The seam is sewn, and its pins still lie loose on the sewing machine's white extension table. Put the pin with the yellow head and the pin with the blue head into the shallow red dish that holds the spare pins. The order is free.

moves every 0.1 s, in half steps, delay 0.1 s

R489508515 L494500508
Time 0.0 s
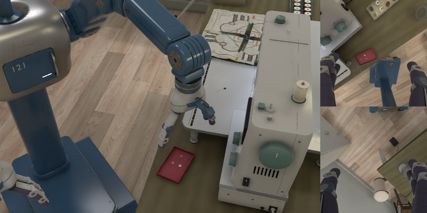C544 R420667350502600497582500557126t500425646i512574647m488574647e371617422 L512679416500600500418500443126t500575645i512426647m488426647e463615487

R488510517 L496492505
R489498515e525546463 L495486506e524542467
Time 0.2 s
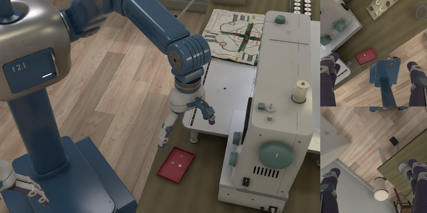C544 R420667351502600497582500557126t500425646i512574647m488574647e370616423 L512678416500600500418500443126t500575645i512426647m488426647e463616487

R491486516504500502500e527532464 L494476508e524524467
R491470516e527522464 L494462508e524514467
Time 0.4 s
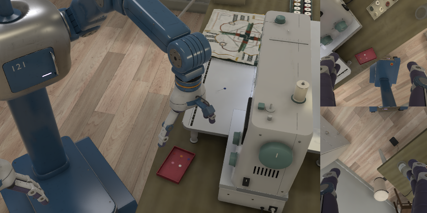C544 R420665351501600498582500557126t500425646i512574647m488574647e370613423 L512675416500600500418500443126t500575645i512426647m488426647e463613487

R489460515e528522462 L494452508e524514465
R489460515e528522462 L494450508e524514465
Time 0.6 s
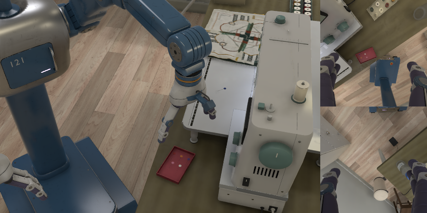C544 R420659351502600498582500557126t500425646i512574647m488574647e371609422 L512670416500600499418500443126t500575645i512426647m488426647e463608487

R488468517503500503500e528522462 L493458510e524514465
R488476517e527522464 L492466512502500501500e524516465
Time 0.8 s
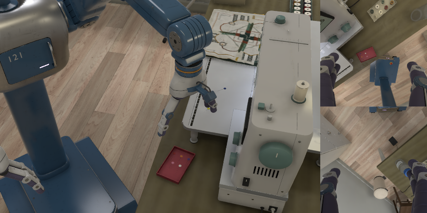C544 R420654351501600498582500557126t500425646i512574647m488574647e371605422 L512665416501600499418500443126t500575645i512426647m488426647e463603487

R488476517e525520463 L492466512e525516463
R487474518e524520465 L491466511e525516463
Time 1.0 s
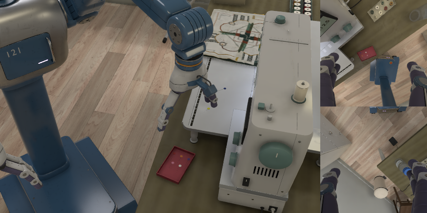C544 R420650350501600498582500557126t500425646i512574647m488574647e371601422 L512660416500600499418500443126t500575645i512426647m488426647e463599487

R487478520e524520465 L491468511e525518463
R485480519e525522463 L490470513e527520464
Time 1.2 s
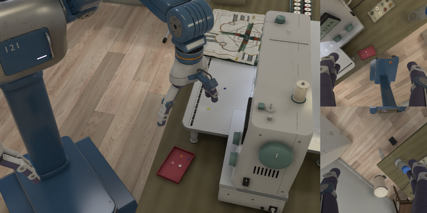C544 R420645351501600498582500557126t500425646i512574647m488574647e371596423 L512656416501600499418500443126t500575645i512426647m488426647e462595487

R485484519505500502500e526526461 L492474514e527520464
R487486520e526526461 L492476514503500503500e528522462
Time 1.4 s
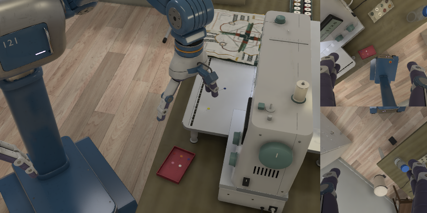C544 R420641351502600498582500557126t500425646i512574647m488574647e370592423 L512652416501600499418500443126t500575645i512426647m488426647e462591487

R487484520e528522462 L492472514e528520462
R487482520505500504500e528522462 L490470513e525518463
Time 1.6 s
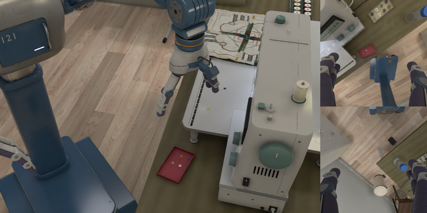C544 R420636351502600498582500557126t500425646i512574647m488574647e370588423 L512647416500600499418500443126t500575645i512426647m488426647e463586487

R484482521e528522462 L489470515e525516463
R483488523e527520464 L489478515e525518463
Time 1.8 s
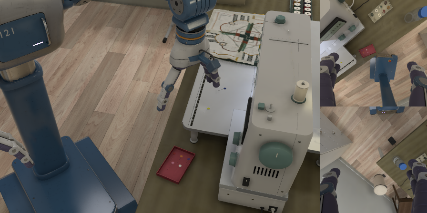C544 R420633351501600498582500557126t500425646i512574647m488574647e370583423 L512644416500600499418500443126t500575645i512426647m488426647e462582488

R484500521e525524463 L489490515504500502500e525524463
R487512520e528544462 L489502515e526540461
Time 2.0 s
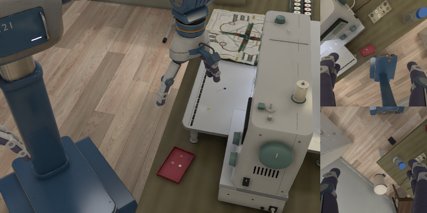C544 R420630351502600498582500557126t500425646i512574647m488574647e370579423 L512641416500600499418500443126t500575645i512426647m488426647e462578488

hold
hold
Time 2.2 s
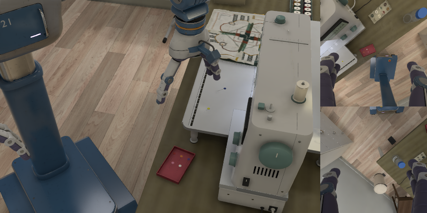C544 R420630351502600497582500557126t500425646i512574647m488574647e370578423 L512641416500600499418500443126t500575645i512426647m488426647e462577487

hold
R483522523
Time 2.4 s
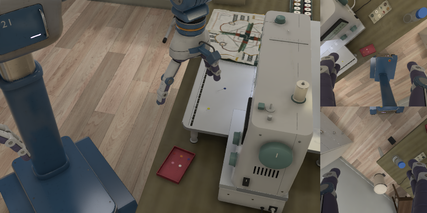C544 R420630350502600498582500557126t500425646i512574647m488574647e370578423 L512641416500600499418500443126t500575645i512426647m488426647e462577487

hold
hold
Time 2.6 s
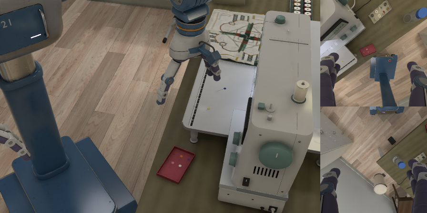C544 R420630351502600498582500557126t500425646i512574647m488574647e370578423 L512641416500600499418500443126t500575645i512426647m488426647e462577487

hold
hold
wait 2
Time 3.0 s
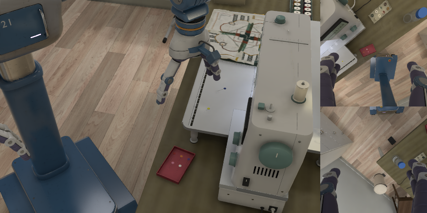C544 R420630351502600498582500557126t500425646i512574647m488574647e370578423 L512641416500600499418500443126t500575645i512426647m488426647e462577487

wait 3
L494518519504510502500t500495500i500506500m500506500
L497528527502520501500t500488500i500512500m500512500
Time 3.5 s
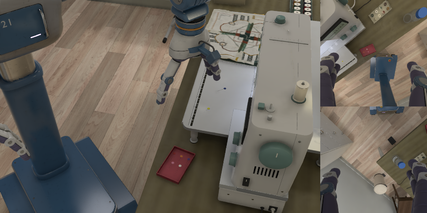C544 R420630351502600498582500557126t500425646i512574647m488574647e370578423 L512641416500600499417500444126t500575645i512426647m488426647e462577488

L504540539500528500500t500488500i500512500m500512500
L509552552500534500500t500490500i500511500m500511500
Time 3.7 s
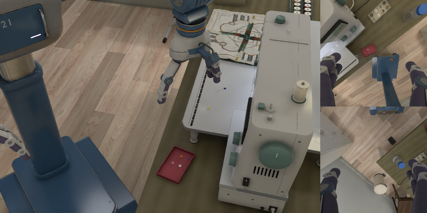C544 R420630351502600498582500557126t500425646i512574647m488574647e370578423 L513644418501600499413500451115t500567646i512435647m488435647e463575490

L513564565500538500500t500493500i500511500m500511500
L515570570500538500500t500494500i500511500m500511500
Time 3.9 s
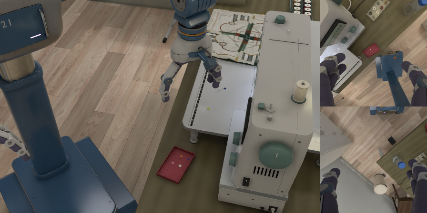C544 R420630351501600498582500557126t500425646i512574647m488574647e370578423 L514650424500600499407500464104t500561646i512441647m488441647e464573494

L517572571501538498500t500495500i500511500m500511500
L517574571501538498500t500494499i500511498m500511498
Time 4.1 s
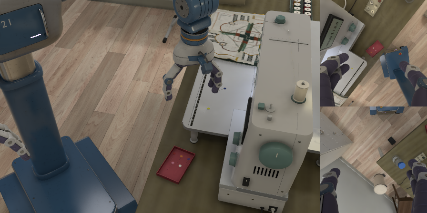C544 R420630351501600498582500557126t500425646i512574647m488574647e370578423 L516659431500600499402500478093t500558646i512448647m488448647e468572498

L515572570501536498500t500493500i500511494m500511494
L514572572501536498500t500492500i500512489m500512489
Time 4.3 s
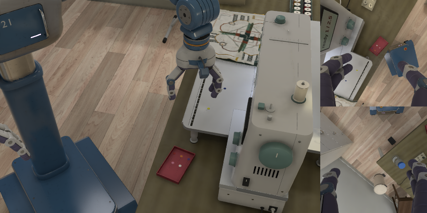C544 R420630351501600498582500557126t500425646i512574647m488574647e370578423 L518667438500600499400500492083t500554646i512455646m488455646e471572502

L516574573503538499500t500491499i500513486m500513486
L518572574503536499500t500491495i500511489m500511489
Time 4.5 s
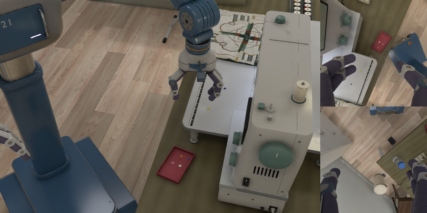C544 R420630351501600498582500557126t500425646i512574647m488574647e370578423 L520675445500600499400501507070t500550646i512463639m488463639e476574507

L518572574501536498500t500491492i500510494m500510494
L515572575501536498500t500490488i500509498m500509498
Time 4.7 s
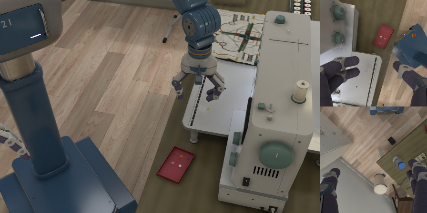C544 R420630351501600498582500557126t500425646i512574647m488574647e370578423 L522683452500600499402500521056t500543643i512470632m488470632e482576512

L515574575503536499500t500488488i500505500m500505500
L514574576503536499500t500490492i500505500m500505500
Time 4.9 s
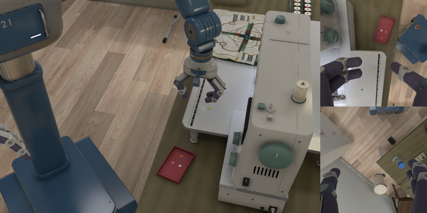C544 R420630351501600498582500557126t500425646i512574647m488574647e370578423 L523692460500600499406501534044t500537636i512475631m488475631e488580517

L515572575503536497500t500492496
L513570569503538497500t500494499
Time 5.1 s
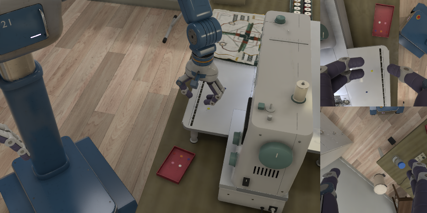C544 R420630351501600498582500557126t500425646i512574647m488574647e370578423 L525700467500600499412501547036t500530630i512477631m488477631e493585522

L509560559503536499500t500495500
L506550546501532498500t500495499
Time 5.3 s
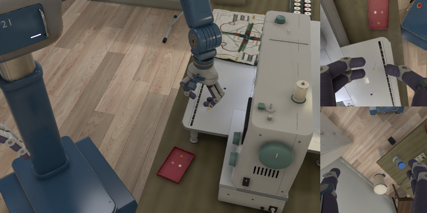C544 R420630351501600498582500557126t500425646i512574647m488574647e370578423 L527708473501600500420501559031t500526630i512479631m488479631e497590525

L502532534501522498500t500493498i500503499m500503499
L500518524503512499500t500499499i500502499m500502499
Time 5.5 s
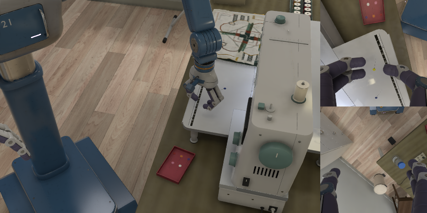C544 R420630351501600498582500557126t500425646i512574647m488574647e370578423 L528714476501600499428501569026t500522629i512479631m488479631e498593526

L499506517t500496498i500505498m500505498
Lt500501501i500499500m500499500
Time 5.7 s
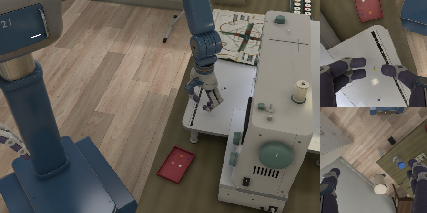C544 R420630351501600498582500557126t500425646i512574647m488574647e370578423 L528715477501600500429501571024t500521628i512481630m488481630e499594526

Li500498501m500498501
hold
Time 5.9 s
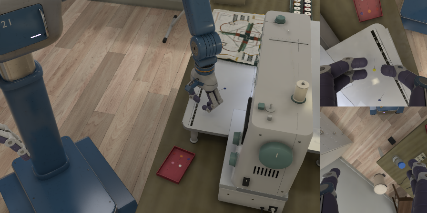C544 R420630351501600498582500557126t500425646i512574647m488574647e370578423 L528715477501600500429501571024t500521629i512480630m488480630e499594526

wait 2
L494494513
hold
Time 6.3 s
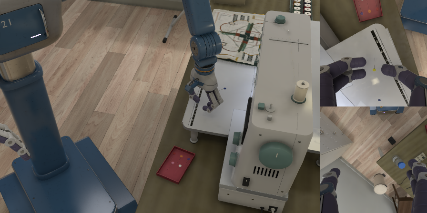C544 R420630351501600498582500557126t500425646i512574647m488574647e370578423 L528715477501600500429501571025t500522629i512479631m488479631e499593526

hold
hold
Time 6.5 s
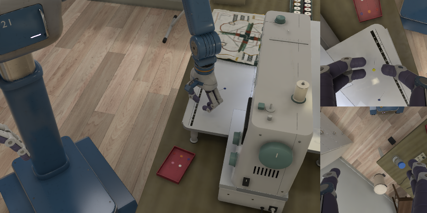C544 R420630351501600498582500557126t500425646i512574647m488574647e370578423 L528715477501600500429501571025t500522629i512479631m488479631e499593526

L496502514t500498499i500501499m500501499
L496510514t500494498i500505498m500505498
L494522513t500497499i500502499m500502499
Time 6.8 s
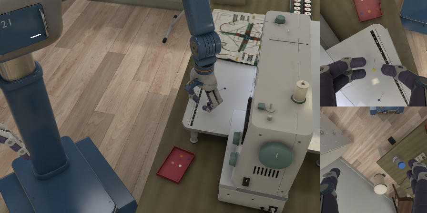C544 R420630351501600498582500557126t500425646i512574647m488574647e370578423 L528716477501600500429501571024t500521629i512480630m488480630e499594526

L494526513t500494497i500505498m500505498
L494522513501500498500t500502501i500499501m500499501
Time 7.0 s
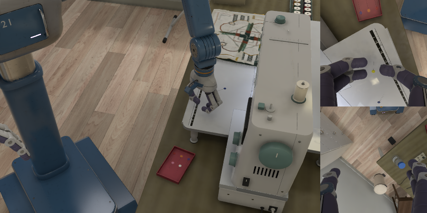C544 R420630351502600498582500557126t500425646i512574647m488574647e370578423 L528719477501600500429501570019t500518628i512482629m488482629e500596524

L494512513t500498500i500503500m500503500
L494504513t500503502i500498501m500498501
